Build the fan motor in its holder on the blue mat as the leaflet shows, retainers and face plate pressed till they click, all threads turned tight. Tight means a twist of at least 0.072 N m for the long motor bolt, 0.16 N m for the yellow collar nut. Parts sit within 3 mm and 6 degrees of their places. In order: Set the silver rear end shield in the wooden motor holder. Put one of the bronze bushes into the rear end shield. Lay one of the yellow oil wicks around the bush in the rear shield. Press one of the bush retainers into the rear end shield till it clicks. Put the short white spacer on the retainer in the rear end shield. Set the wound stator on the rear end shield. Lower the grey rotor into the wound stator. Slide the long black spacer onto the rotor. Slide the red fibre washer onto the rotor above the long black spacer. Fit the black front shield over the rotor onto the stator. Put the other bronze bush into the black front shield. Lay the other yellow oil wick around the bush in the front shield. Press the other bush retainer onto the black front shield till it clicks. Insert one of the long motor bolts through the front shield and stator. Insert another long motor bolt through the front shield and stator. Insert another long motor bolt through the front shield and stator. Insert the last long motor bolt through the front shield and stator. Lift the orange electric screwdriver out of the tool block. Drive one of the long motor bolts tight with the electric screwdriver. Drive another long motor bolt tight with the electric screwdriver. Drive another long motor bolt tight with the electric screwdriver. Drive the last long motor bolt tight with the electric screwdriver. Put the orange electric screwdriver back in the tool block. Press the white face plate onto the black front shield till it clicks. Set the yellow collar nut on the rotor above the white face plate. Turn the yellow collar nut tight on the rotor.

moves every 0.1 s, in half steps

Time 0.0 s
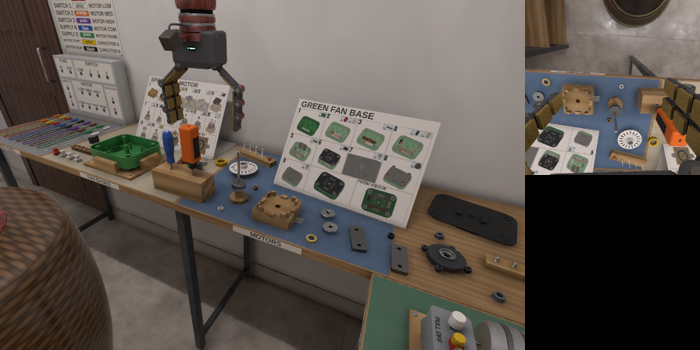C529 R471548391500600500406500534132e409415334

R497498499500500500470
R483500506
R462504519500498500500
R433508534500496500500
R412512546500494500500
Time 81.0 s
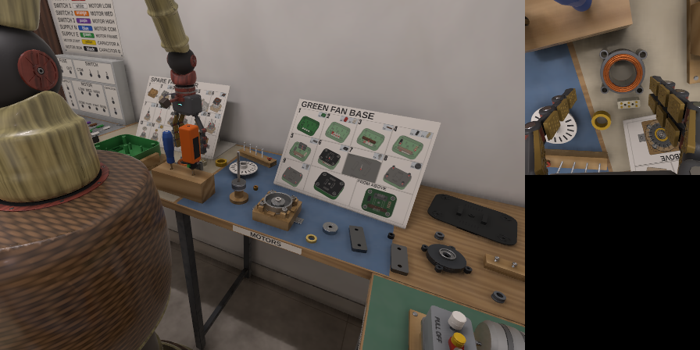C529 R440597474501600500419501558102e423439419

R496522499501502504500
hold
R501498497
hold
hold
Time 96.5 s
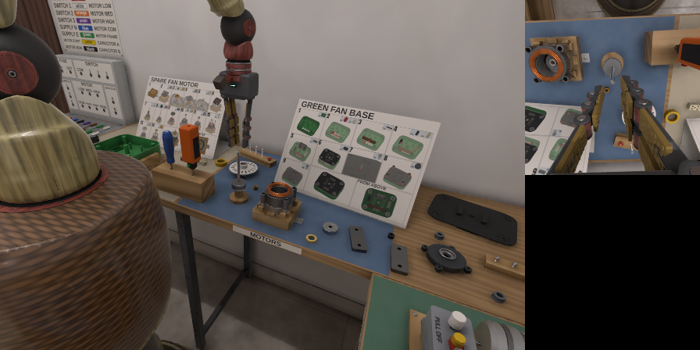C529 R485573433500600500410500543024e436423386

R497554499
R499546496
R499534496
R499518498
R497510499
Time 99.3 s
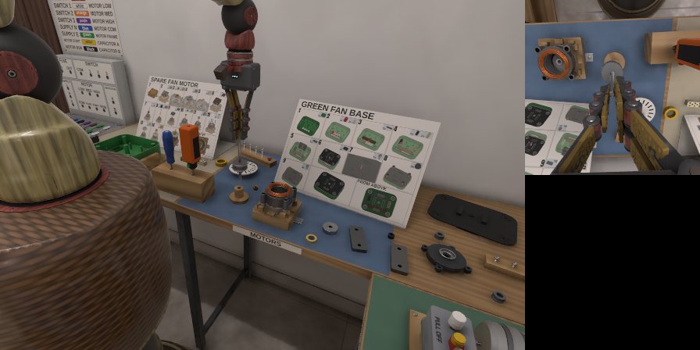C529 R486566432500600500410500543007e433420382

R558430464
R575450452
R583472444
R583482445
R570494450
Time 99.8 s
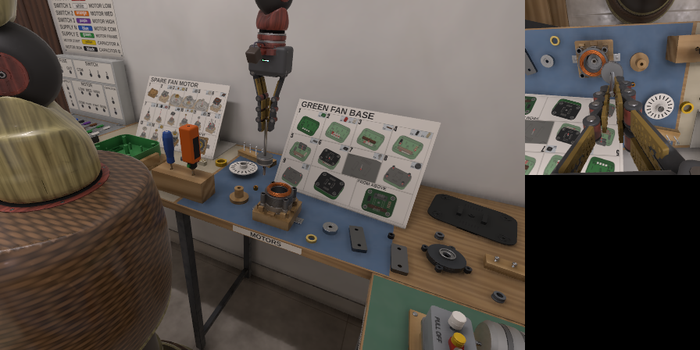C529 R506555419499600500410499543007e437419377

R560500459
R539510470
R523514482
R508510491
hold
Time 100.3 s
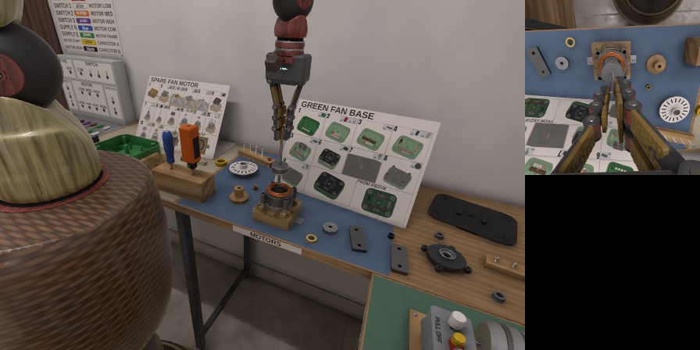C529 R514559414500600500410500543007e443421377

R499494498
hold
hold
R500518500
R500540500
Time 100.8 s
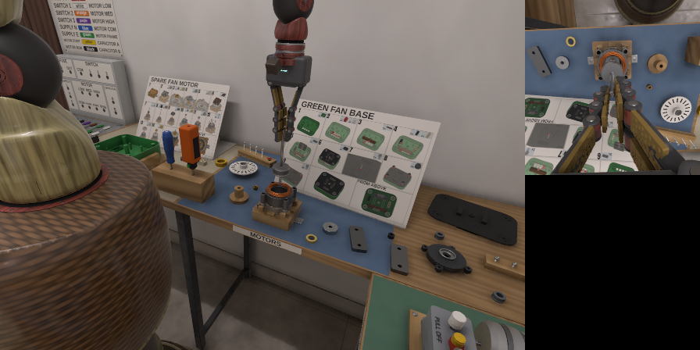C529 R515561414500600500410500543007e444421377

R498552501
R498540501
R497520499500500500500
R494504496
hold
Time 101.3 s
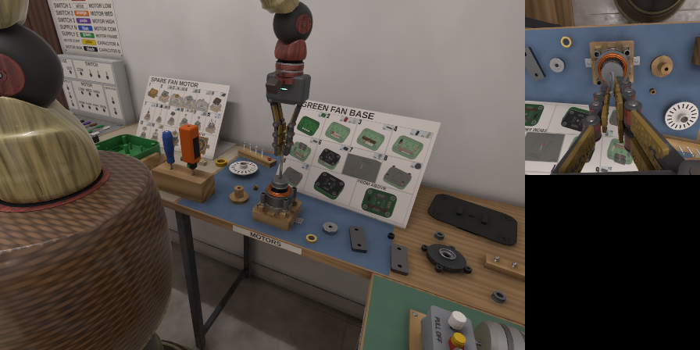C529 R515569414500600500410500543007e449425380

hold
hold
R498498501
R498502501
R497504499
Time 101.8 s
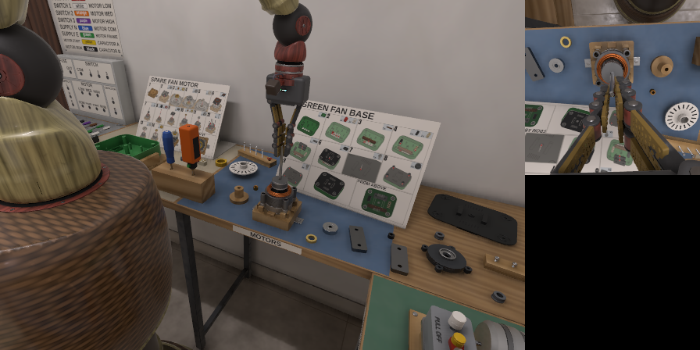C529 R515570414500600500410500543007e450426380

R497504499
R497504499
R497506499
R497506499
R497506497
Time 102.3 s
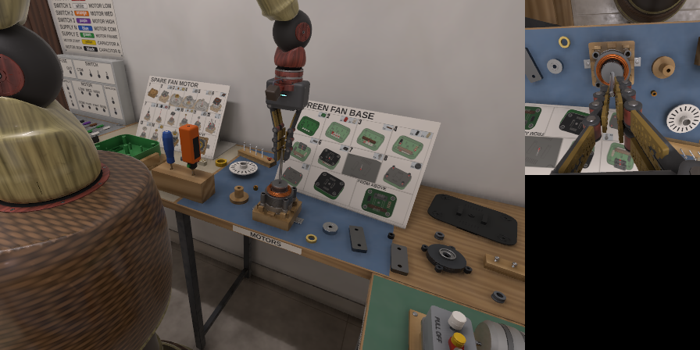C529 R515573414500600500410500543007e451427381

R497504499
R497506499
R497506499
R497506499
R497504499
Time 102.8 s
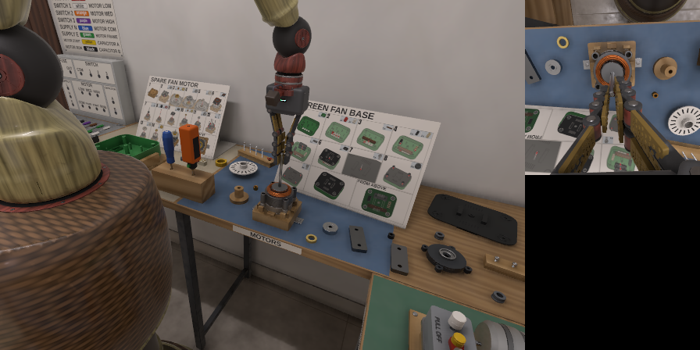C529 R515576414500600500410500543007e453428382

R497504499
R497504499
R497506499
R497506499
R497506499
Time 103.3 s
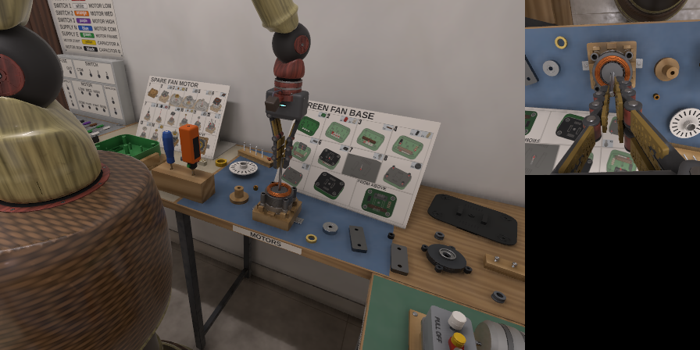C529 R515579414500600500410500543007e454429382

R497504499
R497504499
R497502499
hold
R497494499
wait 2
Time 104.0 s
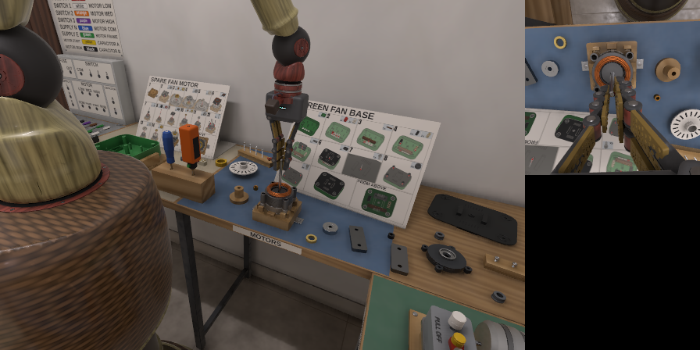C529 R515580414500600500410500543007e455430383

hold
hold
hold
R497496499500500500513
hold
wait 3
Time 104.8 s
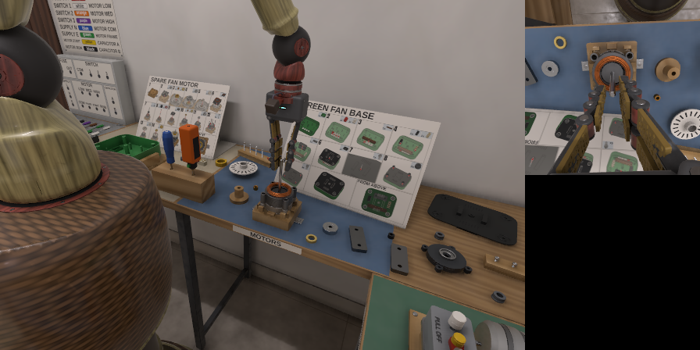C529 R515580414500600500410500543020e455430383

R497496499
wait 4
R495496497
hold
hold
hold
R497474499
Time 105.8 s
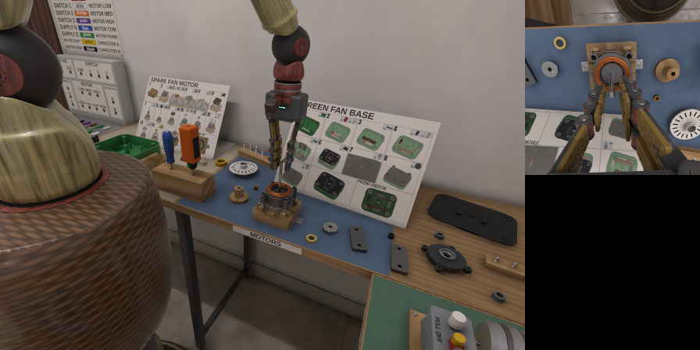C529 R515580414500600500410500543020e455430383

R501450497500500500512
R524438490
R548452480
R577486473
R593518470
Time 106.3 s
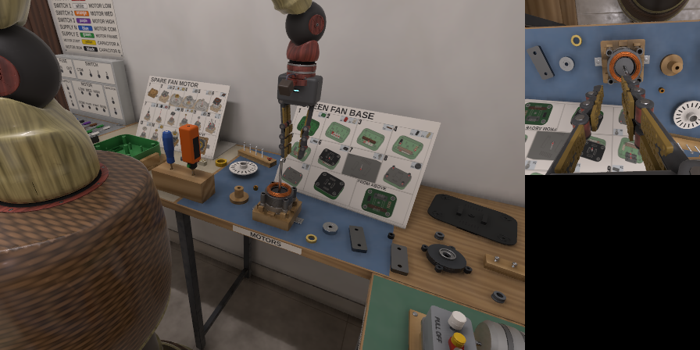C529 R524570411500600500410500543030e455428379

R597540468
R596544466
R592546466
R590546466
R593546468
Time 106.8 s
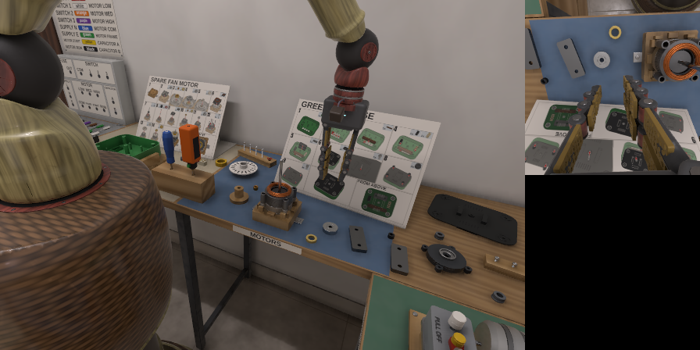C529 R548582403498600500410498543032e475441379

R594546467
R594546467
R593548468
R591548468501500496500
R585550470
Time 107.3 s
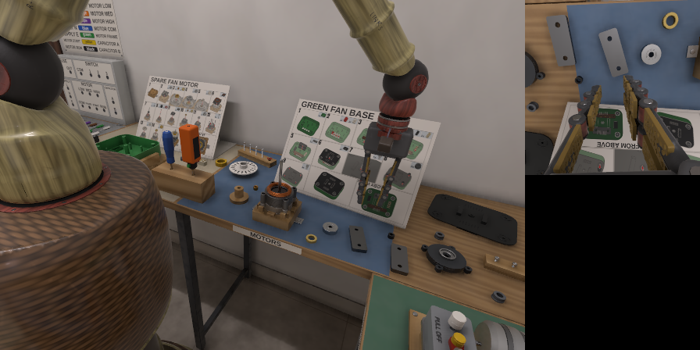C529 R573594395498600500410499543032e493459377

R575548473
R560546478
R543540484
R524532490
R510516497
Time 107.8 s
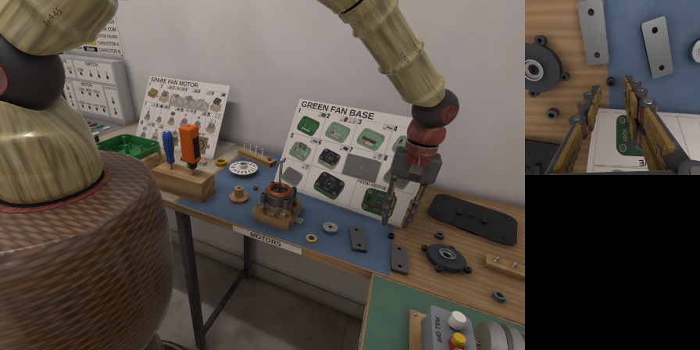C529 R587606390499600500410499543032e503474375

hold
hold
hold
hold
R497514497
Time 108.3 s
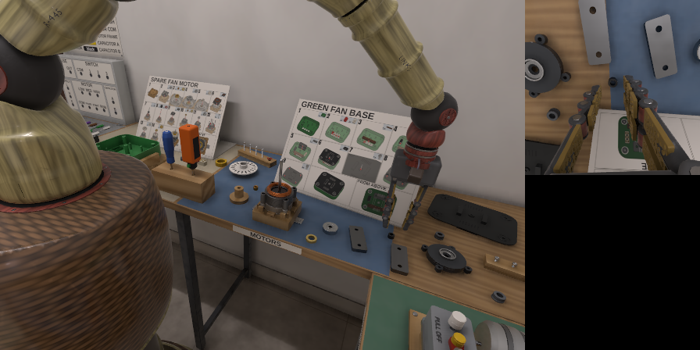C529 R587607390500600500410500543032e503475375

R495530497
R493538498
R496530499
R497518499
R496508499
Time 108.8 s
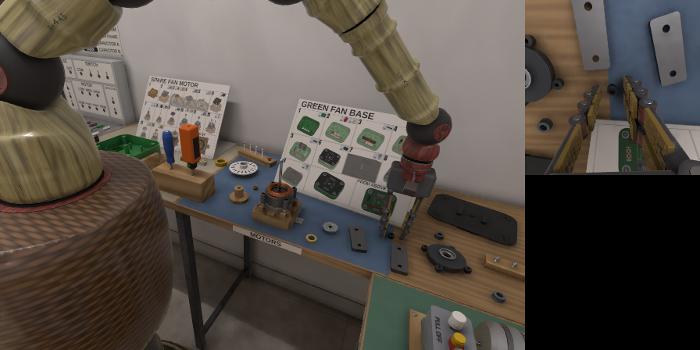C529 R587615390500600500410500543032e505480375

R497500499
R497496499
hold
R497496499500500500477
R497496499
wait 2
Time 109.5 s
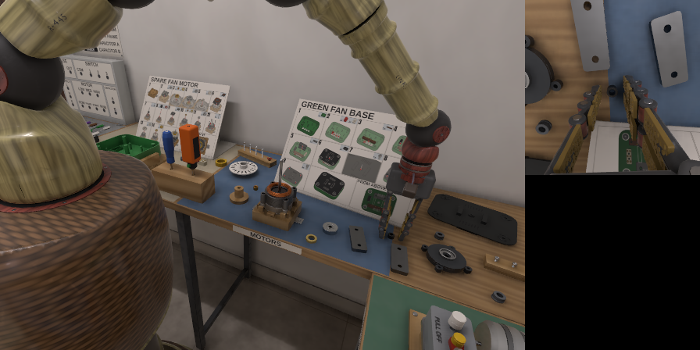C529 R587616389500600500410500543030e505480375

hold
hold
hold
hold
hold
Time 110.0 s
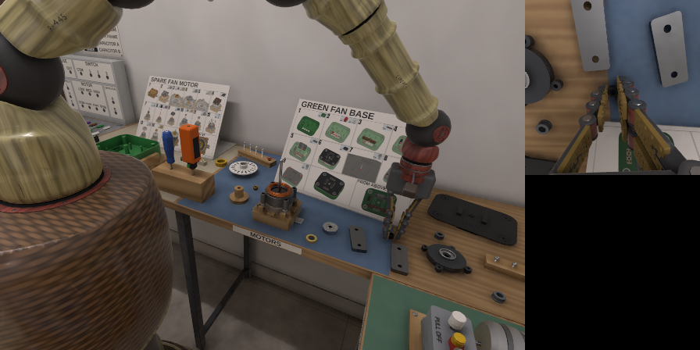C529 R587616389500600500410500543013e505480375

R497496499500500500494
hold
hold
hold
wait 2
R497472499
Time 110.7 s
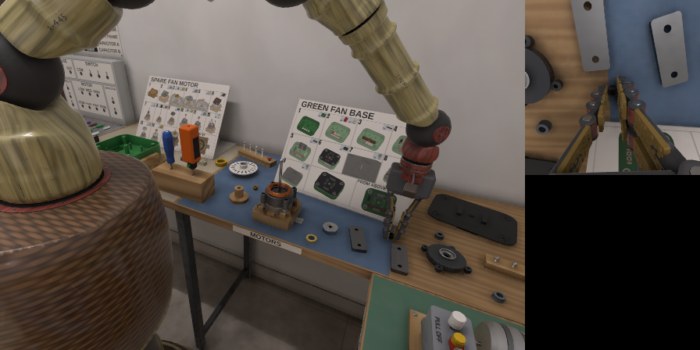C529 R587616389500600500410500543013e505480375

R494448500
R475422506
R447418513
R429420521
R416430525
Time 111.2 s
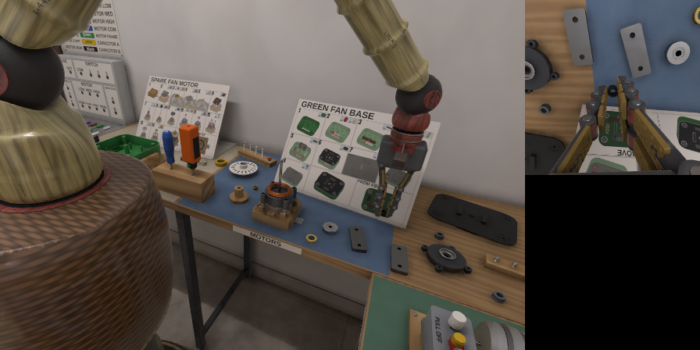C529 R577598393501600500410501543013e497464376

R406440527501500502500
R404444527
R402446528
R402446530
R401446530
